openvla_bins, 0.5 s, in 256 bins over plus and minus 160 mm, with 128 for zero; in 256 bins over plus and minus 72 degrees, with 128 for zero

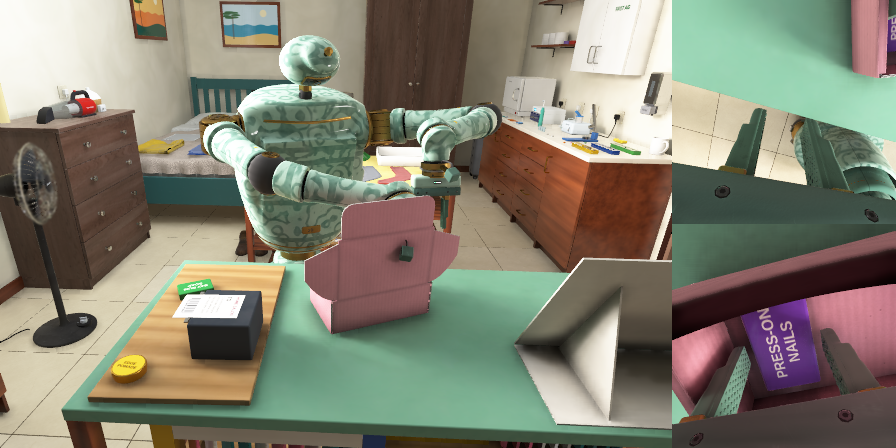R 125 150 955, -1 93 37, -93 12 -34, 64. L 243 -1 1046, 4 97 25, -100 4 1, 32. Base. Camera 1325, 1 -93 -37

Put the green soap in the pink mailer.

107 56 99 128 119 124 156 128 128 128 128 128 128 75 128 128 128
